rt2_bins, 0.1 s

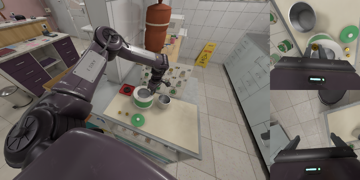R 458 -353 336, 0 0 -100, 0 100 0, 110. L 580 181 147, 0 0 -100, -98 19 0, 24. Base. Head 34 48. Camera 122 43 689, 56 37 -74, 55 -83 0

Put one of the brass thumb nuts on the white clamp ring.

0 128 128 128 128 128 128 0 128 128 128 128 128 128 166 128 128 128 128 128
